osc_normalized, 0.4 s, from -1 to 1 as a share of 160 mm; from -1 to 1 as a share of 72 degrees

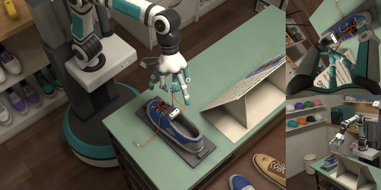R 625 34 221, 36 -23 -90, 1 97 -24, 0, tips 0 -6 135, 89 -29 145, 4 4 136, -7 4 134, -89 -29 145. Base. Camera 1087 -420 1114, -48 33 -81, 66 75 -8

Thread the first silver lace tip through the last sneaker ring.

[0.000, -0.001, -0.013, 0.000, 0.000, 0.000, 1.00, 0.000, 0.000, 0.000, 0.000, 0.000, 0.000, 0.000, 0.000, 0.000, 0.000, 0.000, 0.000, 0.000, 0.000, 0.000, 0.000, 0.000, 0.000]
